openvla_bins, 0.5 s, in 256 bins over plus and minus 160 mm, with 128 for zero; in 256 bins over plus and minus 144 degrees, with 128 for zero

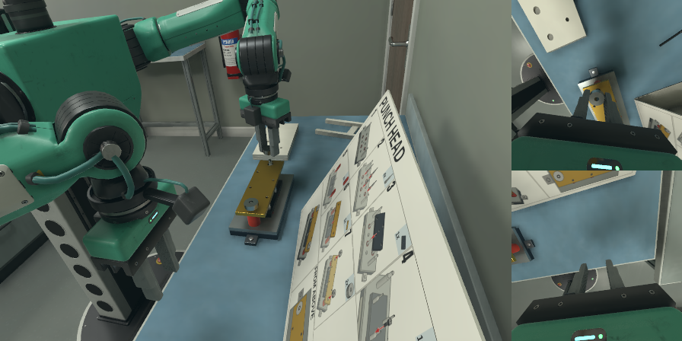R -124 139 413, 12 84 53, -27 55 -79, 35. L 31 -52 728, 13 83 54, 69 32 -65, 26. Base. Camera 454, -13 -83 -54

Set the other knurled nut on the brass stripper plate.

128 128 128 128 128 128 80 128 134 128 128 128 128 38 128 128 128
